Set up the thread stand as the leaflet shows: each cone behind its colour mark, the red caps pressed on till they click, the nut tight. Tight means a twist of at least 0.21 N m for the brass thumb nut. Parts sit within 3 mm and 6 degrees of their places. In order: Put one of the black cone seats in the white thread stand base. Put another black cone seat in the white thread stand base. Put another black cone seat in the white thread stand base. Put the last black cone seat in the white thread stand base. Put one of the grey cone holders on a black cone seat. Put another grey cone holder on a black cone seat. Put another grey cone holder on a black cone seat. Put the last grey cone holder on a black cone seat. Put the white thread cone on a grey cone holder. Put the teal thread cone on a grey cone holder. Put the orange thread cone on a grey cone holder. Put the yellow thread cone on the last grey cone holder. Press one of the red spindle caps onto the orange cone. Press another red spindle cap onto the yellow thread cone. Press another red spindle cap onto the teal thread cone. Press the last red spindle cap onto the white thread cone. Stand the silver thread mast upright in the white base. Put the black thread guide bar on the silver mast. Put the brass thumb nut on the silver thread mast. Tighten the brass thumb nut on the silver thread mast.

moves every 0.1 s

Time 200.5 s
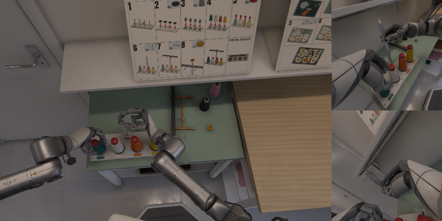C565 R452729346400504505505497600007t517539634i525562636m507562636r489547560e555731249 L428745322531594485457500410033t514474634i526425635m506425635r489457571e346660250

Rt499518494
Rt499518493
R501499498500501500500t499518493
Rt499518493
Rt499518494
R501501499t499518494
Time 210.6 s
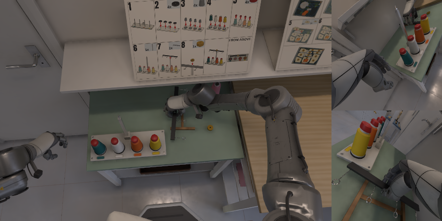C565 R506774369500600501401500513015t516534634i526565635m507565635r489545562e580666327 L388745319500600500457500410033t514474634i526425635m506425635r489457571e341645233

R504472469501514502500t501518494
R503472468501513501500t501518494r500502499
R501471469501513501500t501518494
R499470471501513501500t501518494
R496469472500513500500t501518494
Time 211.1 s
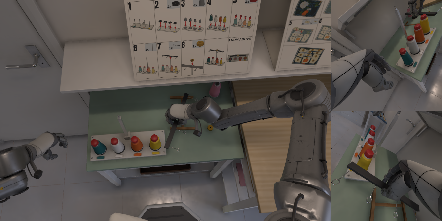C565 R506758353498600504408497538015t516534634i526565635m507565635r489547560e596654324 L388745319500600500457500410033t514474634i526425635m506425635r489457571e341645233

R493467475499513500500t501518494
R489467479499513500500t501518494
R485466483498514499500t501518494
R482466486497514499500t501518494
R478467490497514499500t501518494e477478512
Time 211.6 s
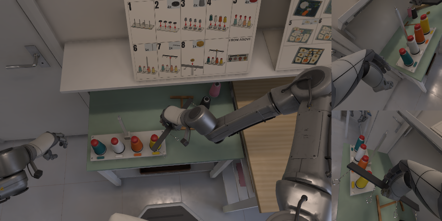C565 R499740342500600502421499561015t516534634i526565635m507565635r489547560e593642328 L388745319500600500457500410033t514474634i526425635m506425635r489457571e341645233

R475468493498513499500t501518494e471478513
R473469495499513500500t501518494e467480513
R472470497499514500500t501518494
R470471498499514500500t501518494
R468473499499514500500t501518494
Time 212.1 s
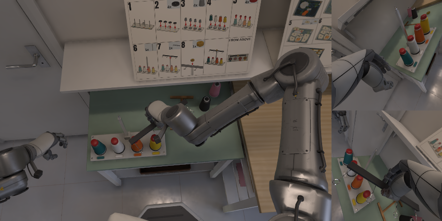C565 R486726341500600499437501578015t516534634i526565635m507565635r489547560e578632334 L388745319500600500457500410033t514474634i526425635m506425635r489457571e341645233

R467475501500514500500t501518494e459484508
R466477502501514500500t501518494e455484506
R465479502501514500500t501518494
R464481503501514499500t501518494
R463485504501514499500t501518494e451493499
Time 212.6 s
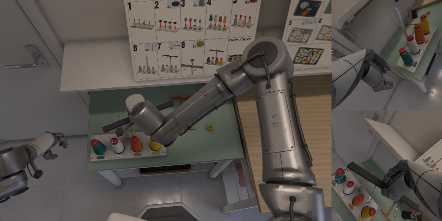C565 R465713342500600498463502593015t516534634i526565635m507565635r489547560e555625337 L388745319500600500457500410033t514474634i526425635m506425635r489457571e341645233

R462488504501515500500t501518494e451497497
R464496504501516500500t501518494e453504495
R469503504501516499500t501518494
R480510502501512499500t501518494
R492511501502508500500t501518494
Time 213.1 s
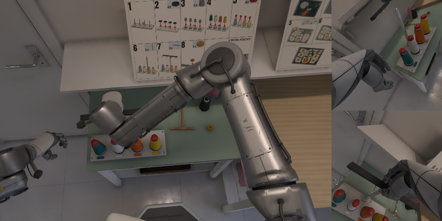C565 R448712345501600499488502599015t516534634i526565635m507565635r489547560e532627334 L388745319500600500457500410033t514474634i526425635m506425635r489457571e341645233

R499508499t501518494
R502502499t501518494
Rt501518494
R501499499500500500500t501518494m499491496
Rt501519494
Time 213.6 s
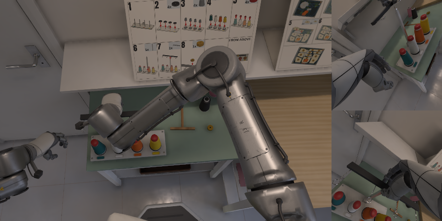C565 R447715345501600500493500600015t516534634i526565635m507565635r489547560e530629334 L389745319500600500457500410033t514474634i526425635m506425635r489457571e341645233

Rt501518494
R501499499t501518494
R501503500501500501500t501518494
R500507501501499502500t501519494
R500508500t501519494
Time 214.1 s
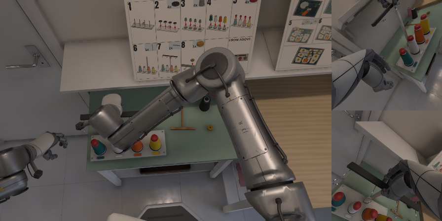C565 R446717346499600501493499600015t516534634i526565635m507565635r489547560e530631334 L388745319500600500457500410033t514474634i526425635m506425635r489457571e341645233

R501507499t501518494
R501504499t501518494
Rt501519494
Rt501519494
Rt501519494
Rt501518494
Rt501518494
Rt501519494
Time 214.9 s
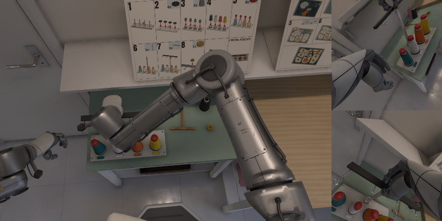C565 R446719346499600500492499600015t516534634i526565635m507565635r489547560e530633334 L388745319500600500457500410033t514474634i526425635m506425635r489457571e341645233

R501500498501500500500t501519494
R501502498501500499500t501519494
R501503499t501519494
R502503499t501519494
R502504499t501519494e497501499
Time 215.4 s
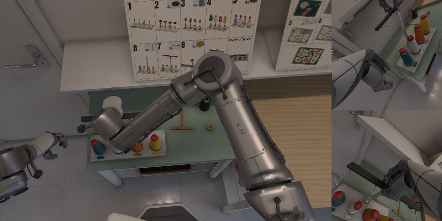C565 R446721345500600501492499600015t516534634i526565635m507565635r489547560e529634334 L388745319500600500457500410033t514474634i526425635m506425635r489457571e341645233

R501505499t501519494
R501503499t501519494
Rt501519494
Rt501519494
Rt501519494
Rt501519494
Rt501519494
Rt500514496i499493498m499493498
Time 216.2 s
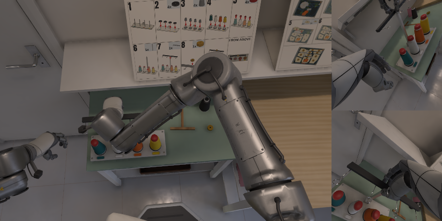C565 R446722345500600501492499600015t516534634i526565635m507565635r489547560e529634334 L388745319500600500457500410033t514474634i526425635m506425635r489457571e341645233

Rt500505499i500498499m500498499
R501498499t500499500i500501500m500500499
R501497499m500501500
R501497499i500501500m500501500
R501496499t500500499i500501500m500501500
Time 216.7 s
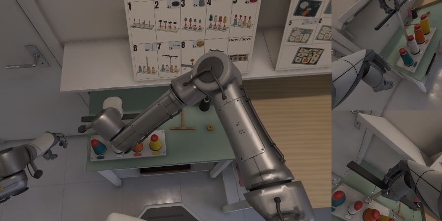C565 R446722345500600501492499600019t515532634i526566635m507567636r489547560e529634334 L388745319500600500457500410033t514474634i526425635m506425635r489457571e341645233

R501494499t500498500i500503500m500503500
Rt499494500i500507500m500506500r500498503
Rt499495500i500506500m500506500r500497507
Rt500498500r500497507
Rr500499506
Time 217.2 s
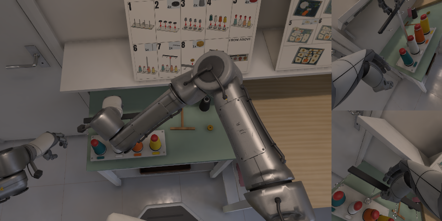C565 R446720345500600501492499600030t515527634i526573635m507574636r489544566e529633334 L388745319500600500457500410033t514474634i526425635m506425635r489457571e341645233

Rr500499504
Rr500500503
hold
Rr500500501
hold
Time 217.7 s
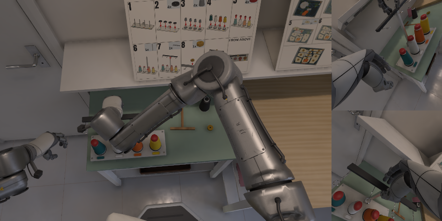C565 R446721345500600501492499600030t515528634i526574635m507574636r489544571e529633334 L388745319500600500457500410033t514474634i526425635m506425635r489457571e341645233

hold
hold
hold
hold
hold
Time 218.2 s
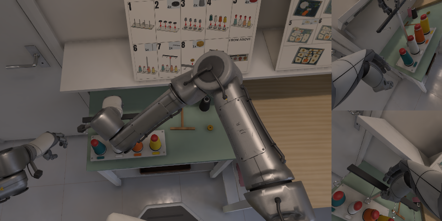C565 R446721345500600501492499600030t515528634i526574635m507574636r489543571e529633334 L388745319500600500457500410033t514474634i526425635m506425635r489457571e341645233

R502498499t500499500i500501500m500501500 L502498499t500498500
R502491499t499497500i500503500m500503500 L503496500498498495500t500497500m501501500
R503485499 L505495502497495490500t501492498i499503499m500503499r500500499
R511486500 L507496504497493487500t500498500i499500500m500501500r499500500
R521490500500498501500e519490504 L509497505496493484500t500501500i500501500m500501500r499500500e500502504
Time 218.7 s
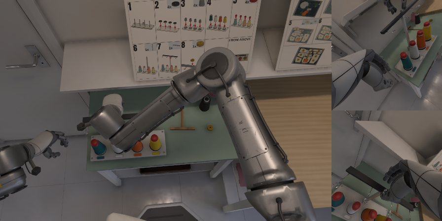C565 R448716346500600501492499600035t514525634i526576635m507577636r489543571e532630334 L391744320513599497463502407025t515469634i525427635m507427635r489457571e341644235

R535493501e532490506 L509498505496493483500r500500501e501497514
R547496503500498501500e542492506 L510499505496493483500r501500500
R553499504500498501500 L510498506497493483500
R554502504500498501500 L511499506497493483500
R554506504500498500500e551501499 L510500506497494483500
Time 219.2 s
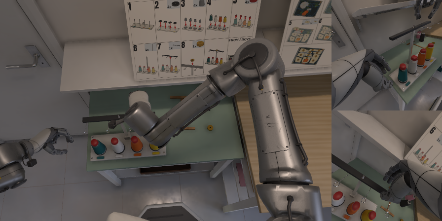C565 R472715347497600502488497599035t514525634i526576635m507577636r489543571e556627337 L397743323545589493476505403028t515472634i526427635m507427635r490457571e341642242

R554509504e548500496 L511499507497494483500
R552512505499499500500e549501494 L513499508497494482500
R551515505499499500500e548507491 L514498509497495482500
R551519505499499499500e546510489 L514497511497495482500
R550523505500499499500e541510488 L516498512497495482500
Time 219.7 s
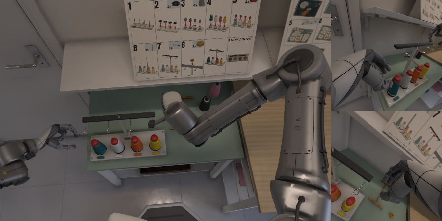C565 R500722350498600501486498599035t514525634i526577635m507577636r489543571e583629332 L404742329573569494488505401028t515472634i526427635m507427635r490457571e343645252

R548524506500498499500 L517497513498496482500
R546527506 L518497514498496482500
R545530505499499500500e533516484 L519496516498496482500
R544531504500498500500e529515484 L522496517498496482500
R542532504500498500500 L525496516498496482500
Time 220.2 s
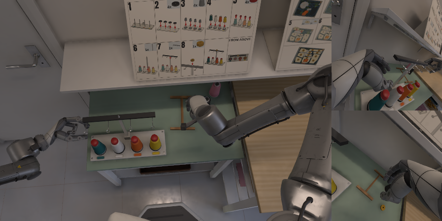C565 R522736353499600501483499599036t514525634i526577635m507577636r489543571e602636324 L414739337590543497496503400029t515472634i526427635m507427635r490457571e348656261

R541535504500498500500 L529496514498496482500
R538538504500497500500e519522485 L534497513499495482500
R535540503500497500500e514523487 L539499511500495482500
R530543503500498500500e510527488 L540499508500495484500
R525545502500498500500 L539500505500495486500
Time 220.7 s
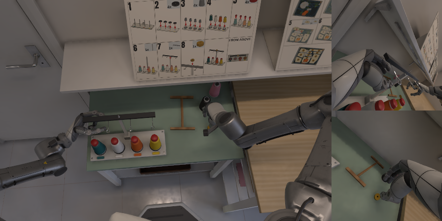C565 R544760356500600500478500597036t514525634i526577635m507577636r489543571e612649315 L434737345600507505505500400029t515472634i526427635m507427635r490457571e355672266

R517543500500498500500 L533501502501497492500
R510537500 L526500501e509513506
R504525500 L521499500e506507506
R500513499 L517499500e506506505
R499504499 L509499500
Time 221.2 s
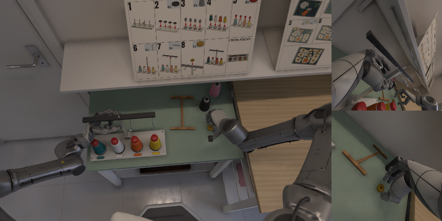C565 R549776356500600500476500597036t514525634i526577635m507577636r489543571e612662311 L447737346600500507507500400029t515472634i526427635m507427635r490457571e360680268

R499500499500499500500
hold
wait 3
R500499500
L500499499
R499499500
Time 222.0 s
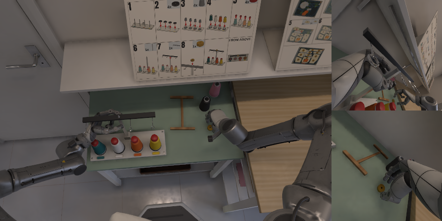C565 R549777356500600500475500597036t514525634i526577635m507577636r489543571e612662311 L449737346600500507507500400029t515472634i526427635m507427635r490457571e360680268

hold
hold
hold
R500506499
R499513499t500502500i500498500m500498500e494512500
R499515498t501505501i500495500m500494500e493513500
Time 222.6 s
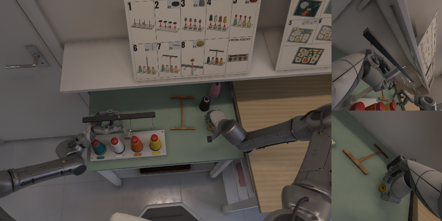C565 R549779356500600500475500597035t514525634i526576635m507577636r489543571e611665311 L449737346600500507507500400029t515472634i526427635m507427635r490457571e360680268

R500512498501500500500t501508501i500492500m500491500e495511499
R500506499t502510500i500490500m500489500
R501502499t502510500m500494500
Rt500501499i499497500m500500499
Rt501508498i499498499m499495498
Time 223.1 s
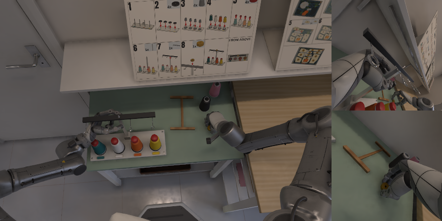C565 R548783356500600500475500597022t515531635i526568636m507570637r489543571e610667311 L449737346600500507507500400029t515472634i526427635m507427635r490457571e360680268

Rt502515495i498494497m499491496r500500497
Rt501515496i499494498
Rt501514496m500493497r500500497
Rt501513496r500500497
R500498499t501513496r500500497
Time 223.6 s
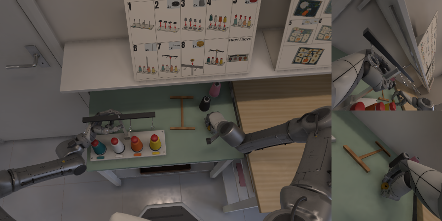C565 R548784356500600500475500597020t515532634i526568635m507569636r489543568e610668311 L449737346600500507507500400029t515472634i526427635m507427635r490457571e360680268

R500489499500499500500t501513496m500492497r500500497
R499478499500498500500t501513497r500501497
R495465499500495500500t501513497r500501497e506471507
R491455498500493500500t501513497r500501497e505463509
R485451497500492501500t501514496e502460510
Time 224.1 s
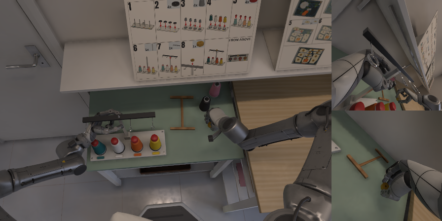C565 R546770356500600501469499595020t515532634i526567635m507569636r489544562e613656313 L449737346600500507507500400029t515472634i526427635m507427635r490457571e360680268

R479451496499490501500t501516496i499493498m499491497r500501498
R474453495499490500500t501518495
R469455494499490500500t501518494i498492497m500490496r500502499e489464513
R466457493499489500500t501518495m500490496e483466515
R463460493500489501500t501518495e480466515
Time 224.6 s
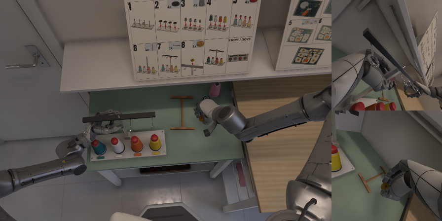C565 R532745353499600500452500587020t516532634i526567635m507569636r489547560e610636319 L449737346600500507507500400029t515472634i526427635m507427635r490457571e361680268

R462462492500488501500t501518495e476468515
R460463492499488500500t501516495i499493498m500491496e475470514 L500499499
R459465492500487500500t500514496i499494498m500492497e474472513
R458467491500486501500t500513496e469471513
R457468491500486501500t500513497i499495499e466471512
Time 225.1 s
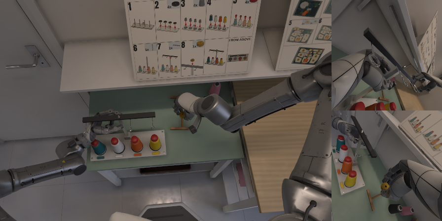C565 R510726349498600500432499573020t515532634i526567635m507569636r489547560e596620326 L449737346600500507507500400029t515472634i526427635m507427635r490457571e360680268

R455470492500485500500t500514496e464474511
R454474493500484500500t500513497e464478509
R452477494501483501500t500514496i499494498e461480508
R451482494501483500500t500515496
R449485495501483500500t500516496i499493498
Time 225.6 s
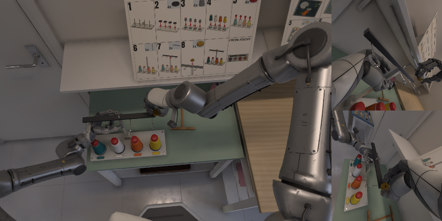C565 R484713346499600500413499550020t515531634i526567635m507569636r489547560e574607331 L448737346600500507507500400029t515472634i526427635m507427635r490457571e360680268

R448490496500483500500t500518495m499491496
R448493497500483500500t500519494m499490496
R450497498500484500500t500518494i498492497
R454501498500485500500t500518494
R466505498501489500500t500518494
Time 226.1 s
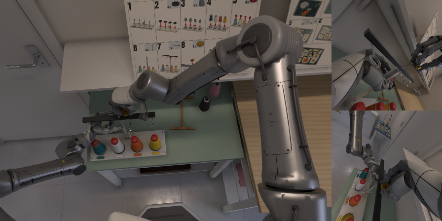C565 R456711345500600500402501520020t516532634i526567635m506569636r489547560e547604333 L448737346600500507507500400029t515472634i526427635m507427635r490457571e360680268

R479507499501493501500t500518495i499492498
R492505500t500518495
R500501500500499501500t500518495
R502499499t499515496i499493498m500491497
Rt499512496i499495498m500493497
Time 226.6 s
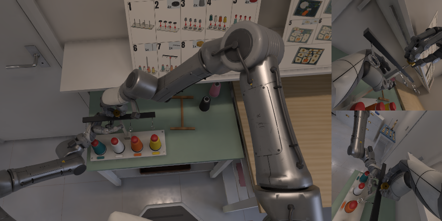C565 R450713346500600500401500513020t515532634i526567635m506569636r489547560e542607333 L449737346600500507507500400029t515472634i526427635m507427635r490457571e360680268

Rt499513496
Rt499513496
Rt499513497
Rt499513497
R503499499t498513497
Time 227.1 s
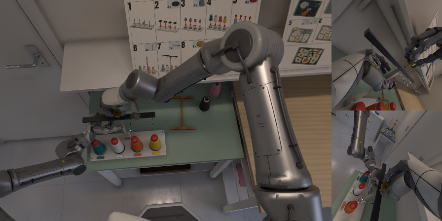C565 R449713346500600500401500514020t515531634i526567635m506569635r489547560e542607333 L448737346600500507507500400029t515472634i526427635m507427635r490457571e360680268

R503499499t498513497i499495499
Rt498513497
Rt498513497
Rt498513496
Rt498513496
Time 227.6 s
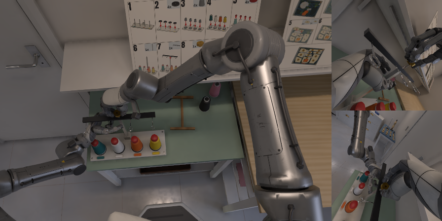C565 R450714346500600500401500514020t515531635i526567635m506569635r489547560e542607333 L448737346600500507507500400029t515472634i526427635m507427635r490457571e360680268

R502502499t498513496
R503507498t498513497
R503509498t498513497
R502508498t498513497
R501506499t498513496
